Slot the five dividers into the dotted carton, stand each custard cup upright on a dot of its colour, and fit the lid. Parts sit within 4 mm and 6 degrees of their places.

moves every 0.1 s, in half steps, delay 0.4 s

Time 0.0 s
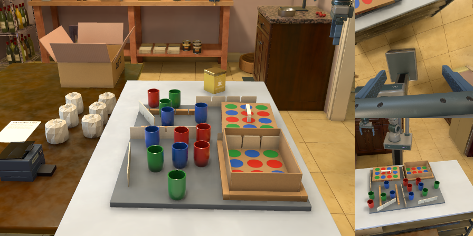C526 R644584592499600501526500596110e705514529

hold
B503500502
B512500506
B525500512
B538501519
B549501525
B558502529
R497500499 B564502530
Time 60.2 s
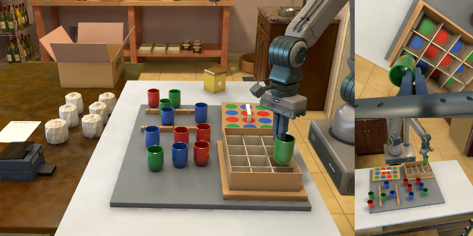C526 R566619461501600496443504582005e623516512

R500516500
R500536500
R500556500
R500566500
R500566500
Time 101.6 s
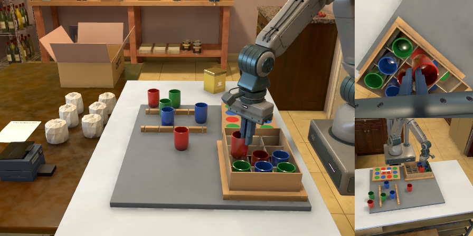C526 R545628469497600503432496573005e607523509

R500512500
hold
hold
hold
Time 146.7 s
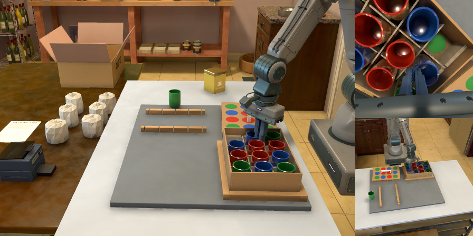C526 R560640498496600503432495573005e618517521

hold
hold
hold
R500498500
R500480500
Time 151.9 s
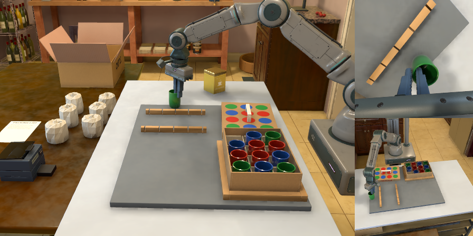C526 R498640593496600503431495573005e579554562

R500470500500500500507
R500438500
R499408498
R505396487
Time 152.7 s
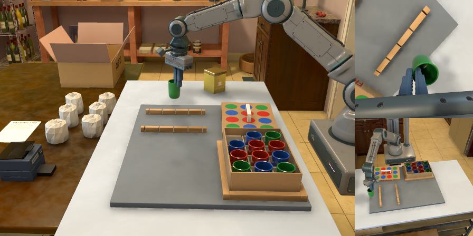C526 R498624592496600503431495573005e582549560

R556500394
R556500394
R556500396
R556498394499500498500
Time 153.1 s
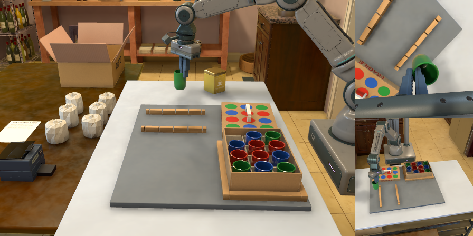C526 R507615576496600504431494573005e591536551

R556500394
R556500394
R555500397
R555498397
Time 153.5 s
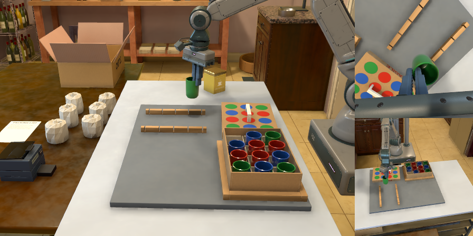C526 R518615554496600504431495573005e601526541

R556500394
R556500394
R555500397
R554504400
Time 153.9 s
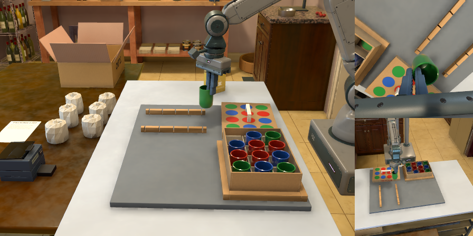C526 R528616533496600503432495573005e611520532

R551512403
R542518420
R530522446
R514518472
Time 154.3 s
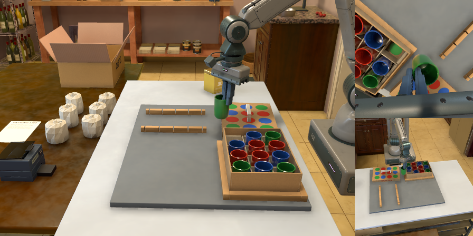C526 R539616512496600503432495573005e618517525

R504508490
hold
hold
hold
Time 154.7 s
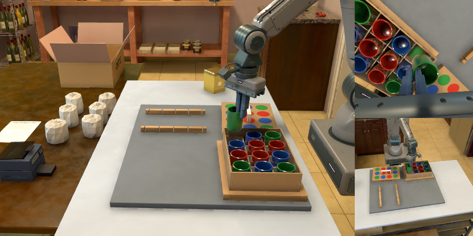C526 R546620499496600503431495573005e619517522

R501516502
R501536502
R500558500
R498568501
R500566500
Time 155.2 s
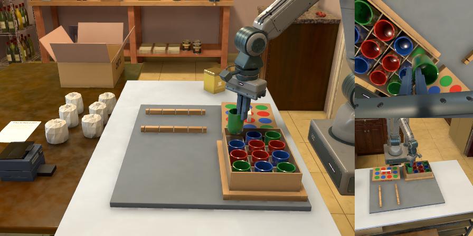C526 R546620499496600503431495573005e619517522

R500556500
R500540500
R501526502
R501512502
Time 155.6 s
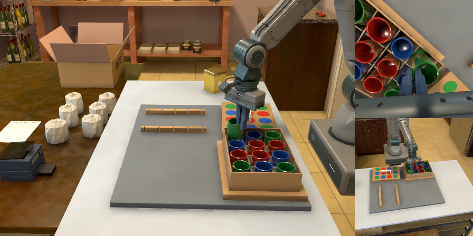C526 R546630499497600503431496573005e613519522

hold
R500502500
hold
R500502500500502500512
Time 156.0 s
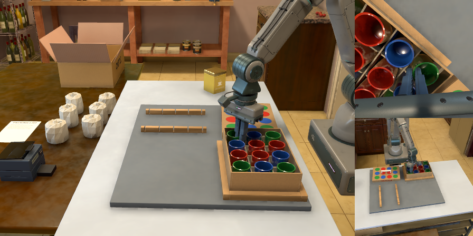C526 R546640499497600503431496573005e607521522

hold
hold
hold
R500496500
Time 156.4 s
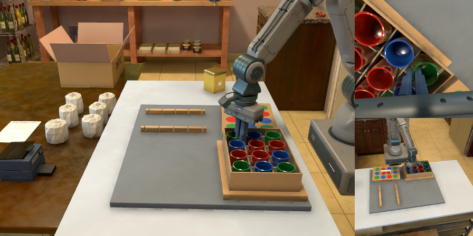C526 R546640499496600503432495573016e607521522

R500482500
R502464504500498500500
R505444517500492500500
R512438538500486500500
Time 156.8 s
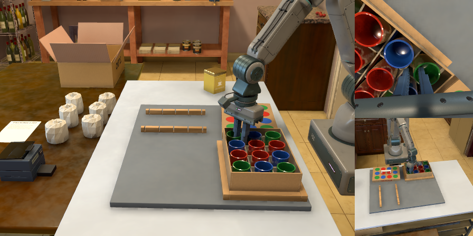C526 R546640499496600503432495573017e607521522

R520456568499476498500
R525482591498470496500
R526498604498466496500
R528502608499464498500
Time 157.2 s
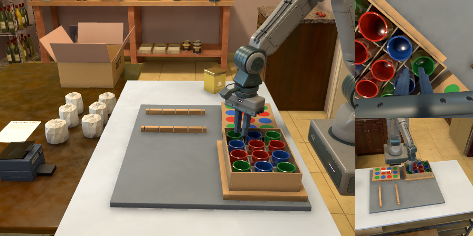C526 R547630502496600503428495570017e615518523

R529500607499462498500
R529500607499462498500
R529500607501462497500
R529502605501464497500
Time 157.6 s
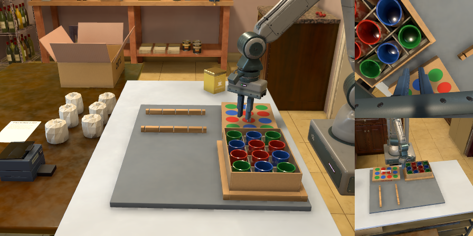C526 R552628522497600501414497552017e623516527

R528506599501466497500
R524514590499468498500
R517518567500474500500
R511516543502482499500
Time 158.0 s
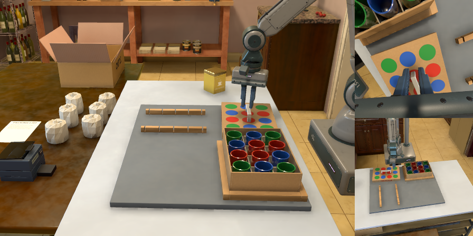C526 R558628544498600501404498528017e627515531

R506508519502492499500
hold
hold
hold
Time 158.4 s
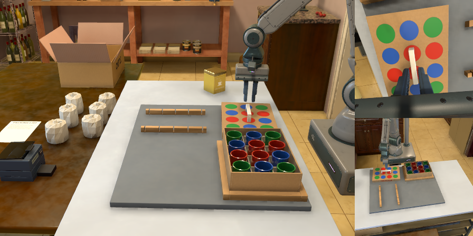C526 R563631558499600500400499510017e626516535

hold
R500518500500500500517
R500536500
R499556498
R499564498
R500556500e463516531
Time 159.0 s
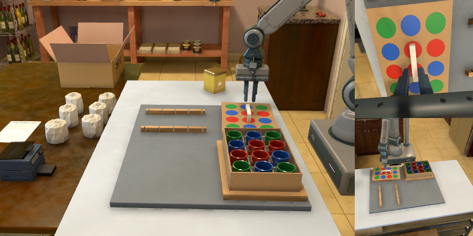C526 R563631559499600501400499509017e626516535

R500540500
R500518500
hold
R500500500
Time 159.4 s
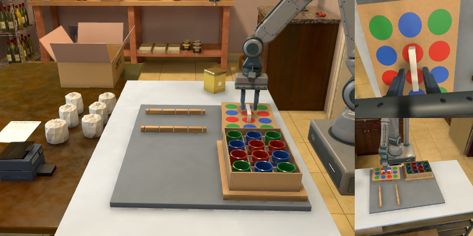C526 R563641559500600500400500509034e620518540

hold
hold
hold
R500500500500500500497
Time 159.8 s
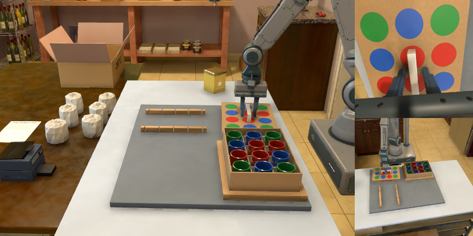C526 R563646559499600501400499509034e616520543

hold
R500500500500500500497
hold
R500498500500500500497
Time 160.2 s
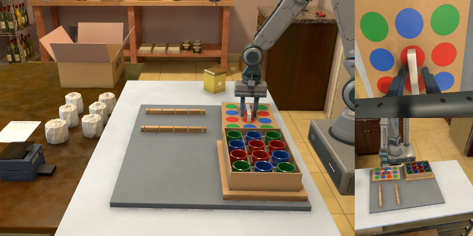C526 R563647559499600501400499509034e616520543

hold
R500500500500500500497
hold
R500500500500500500497
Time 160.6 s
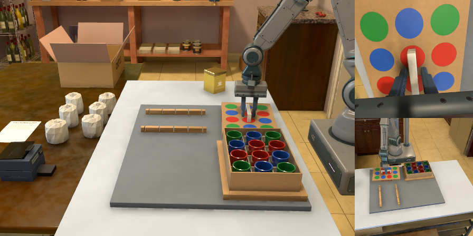C526 R563647559499600501400499509025e616520543

hold
R500500500500500500497
hold
R500500500500500500497
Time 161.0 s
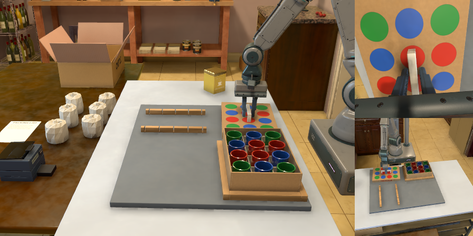C526 R563646559499600501400499509019e616520543

hold
R500500500500500500497
hold
R500490500
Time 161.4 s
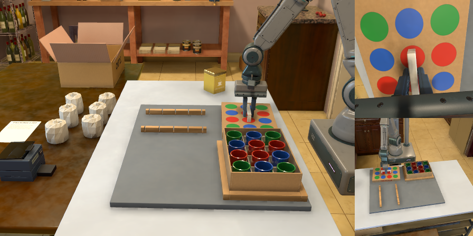C526 R563646559499600501400499509013e616520543

R500472500
R500442500500500500497
R500412500
R500398489
R498402468500498500500
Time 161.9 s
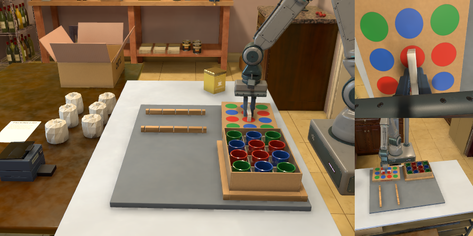C526 R563644559499600501400499509012e618519542

R495430437
R492466408500498500500
R493492390499498498500
R493500384
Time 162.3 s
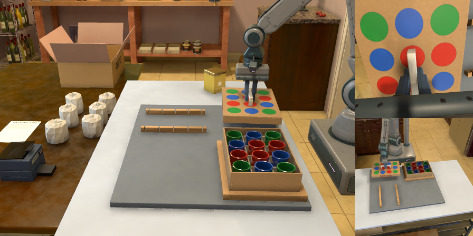C526 R563626556499600501400499509012e630515533

R492502382498498501500
R492502382498496501500
R492500382
R491500385
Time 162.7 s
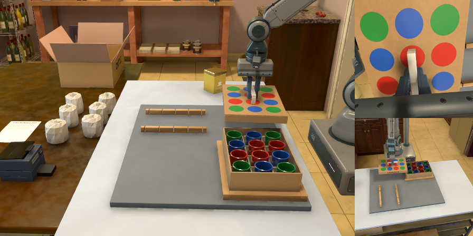C526 R561621536500600501400500507012e634513527

R491500385500498500500
R491500385
R492504386
R491510391498498501500
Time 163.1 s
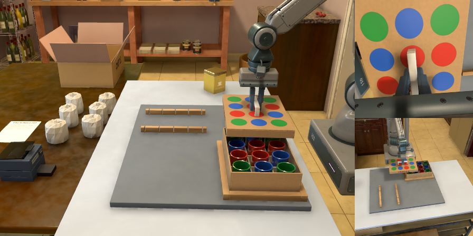C526 R559621512499600500400499506012e631514524

R493516410
R496520439
R498516468500498500500
R500508489
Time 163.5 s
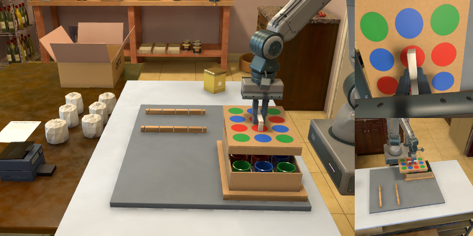C526 R557622488499600500400499505012e623516522

R499502498
hold
hold
R499506503
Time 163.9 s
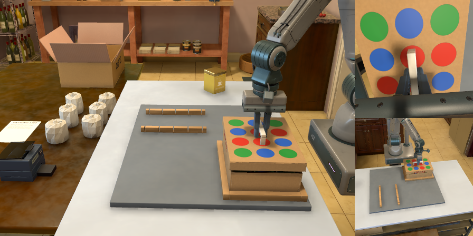C526 R556625480499600500400499503012e617517521

R501512502
R501516502
R500518500
R500524500
R500530500
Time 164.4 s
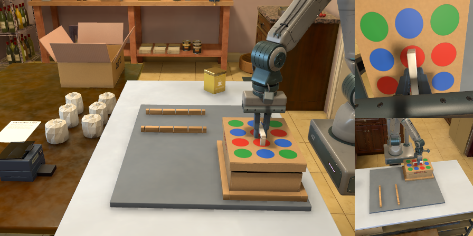C526 R556626480499600500400499503012e616518521

R501530502
R501524502
R500510500
R500502500
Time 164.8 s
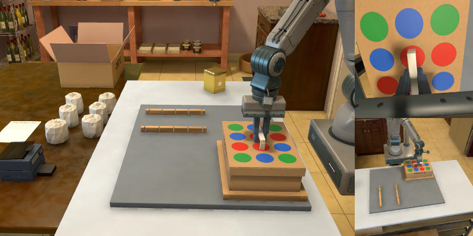C526 R556631480499600500400499503012e613519521

hold
hold
R500502500499500498538
hold
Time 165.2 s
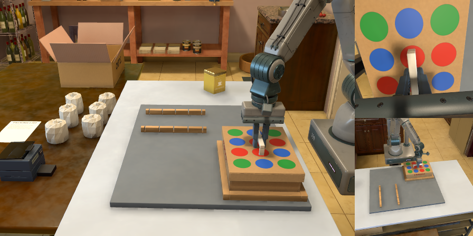C526 R556633480499600500400499503012e611519520

hold
hold
R501496502
R500480500
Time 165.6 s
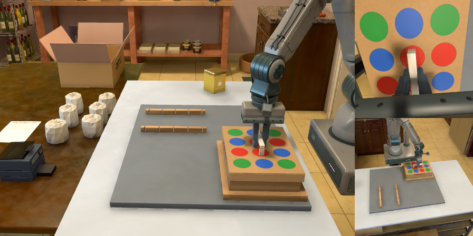C526 R556634480499600500400499503028e611519520

R502460499
R505428502501500502500
R512406508
R522398510
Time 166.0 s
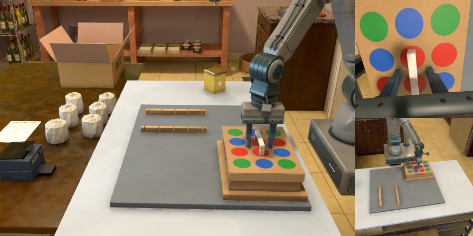C526 R556634480500600500400500503050e611519521

R527406513
R522430510
R514454507
R506480504
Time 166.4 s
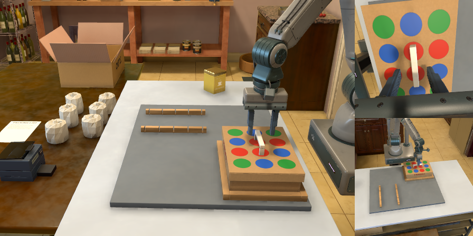C526 R558618481499600500400499503050e626515520

R503494501
hold
hold
R494518496500500500497
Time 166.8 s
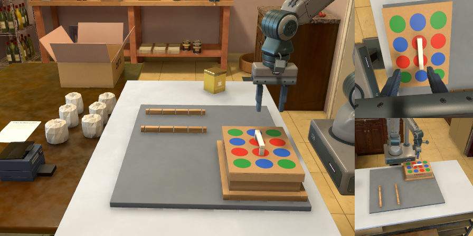C526 R562605483499600500400499503050e635513520

R487542495
R476574490500500500497
R471594488498500501497
R478600490498500501497
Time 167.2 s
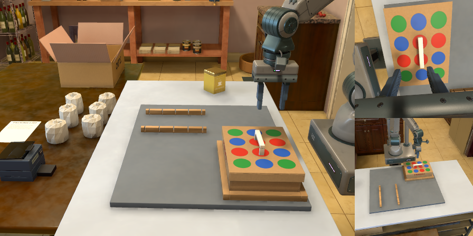C526 R562606482499600500400499503049e634513520

R489592494500500500497e423524508
R497568497500500500497e444520506
R498546501500500500497
R500522500500500500497
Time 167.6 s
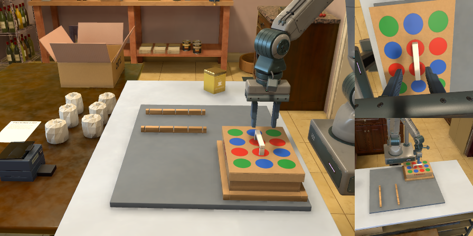C526 R557620480499600500400499503043e624515521

R500506500500500500497
hold
hold
R502500499500500500497
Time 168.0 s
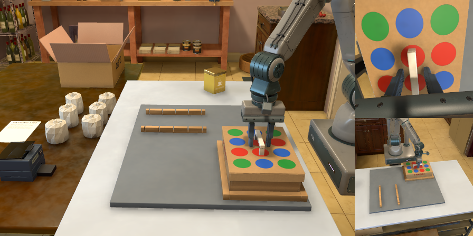C526 R556634480500600500400500503037e611520522

hold
R500500500500500500497
hold
R500500500500500500497
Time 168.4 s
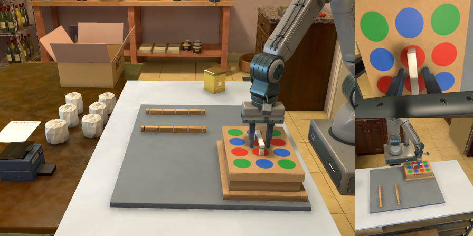C526 R556634480500600500400500503032e611520522

hold
R500500500500500500497
hold
R500500500500500500497
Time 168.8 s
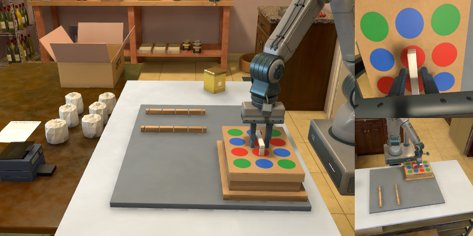C526 R556634480500600500400500503026e611520522

hold
R500500500500500500497
hold
R500500500500500500497
